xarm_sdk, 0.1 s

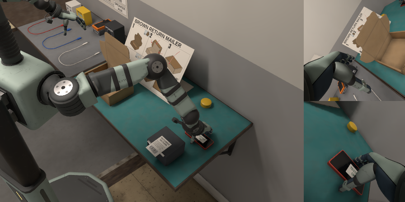R 438 -549 873, -1 1 -100, 96 -28 -1, 80, tips 13 -7 104, 18 85 106, 3 86 105, -11 86 102. L 493 192 1139, 8 -5 -100, -82 56 -10, 81, tips 13 10 103, 18 -89 104, 3 -89 105, -11 -90 102. Base. Camera -312 -770 1868, 59 37 -72, 54 -84 1
right.set_servo_cartesian([437.6, -549.2, 872.6, -179.6, -0.2, 73.9])
right.set_gripper_position(839)
right.move_thumb(12.7, -6.9, 104.4)
right.move_index(17.7, 84.6, 105.7)
right.move_middle(3.2, 85.8, 105.3)
right.move_ring(-10.5, 85.9, 102.2)
left.set_servo_cartesian([493.2, 191.8, 1139.4, -174.4, 0.0, -124.3])
left.set_gripper_position(850)
left.move_thumb(12.6, 10.3, 103.3)
left.move_index(17.7, -89.0, 104.3)
left.move_middle(3.4, -89.5, 105.3)
left.move_ring(-10.6, -90.1, 102.1)
base.move(0.0, 0.0, 0.0)

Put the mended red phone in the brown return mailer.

right.set_servo_cartesian([437.8, -549.3, 872.5, -179.6, -0.2, 73.9])
right.set_gripper_position(758)
right.move_thumb(12.7, -2.3, 104.4)
right.move_index(17.7, 83.1, 105.7)
right.move_middle(3.2, 81.3, 105.3)
right.move_ring(-10.5, 81.4, 102.2)
left.set_servo_cartesian([493.2, 191.9, 1139.4, -174.4, 0.0, -124.3])
base.move(-0.1, 0.1, 0.0)
